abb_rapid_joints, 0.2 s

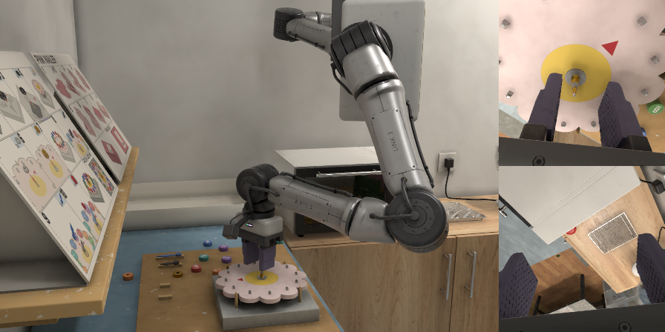R joints 108 31 72 121 72 89 26, 47 -622 488, 0 0 -100, 0 -100 0, 94. L joints -28 30 4 132 29 -101 76, 231 344 112, 0 0 -100, 86 -51 0, 37. Torso joints 492. Base. Camera -22 1325 542, 26 -94 -21, -96 -27 -1
T_ROB_R: MoveAbsJ [108.2,31.0,71.7,120.6,72.3,89.4,26.0], vmax, fine, tool0;
T_ROB_R: g_MoveTo 94.0;
T_ROB_L: MoveAbsJ [-27.8,30.0,4.2,132.0,28.7,-101.0,76.5], vmax, fine, tool0;
T_ROB_L: g_MoveTo 36.9;
Set_torso [492.4];
Set_base [0.0,0.0,0.0];

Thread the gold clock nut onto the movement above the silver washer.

T_ROB_R: MoveAbsJ [108.2,31.0,71.7,120.5,72.3,89.4,26.1], vmax, fine, tool0;
T_ROB_L: MoveAbsJ [-20.3,28.2,1.3,130.1,27.7,-105.9,79.9], vmax, fine, tool0;
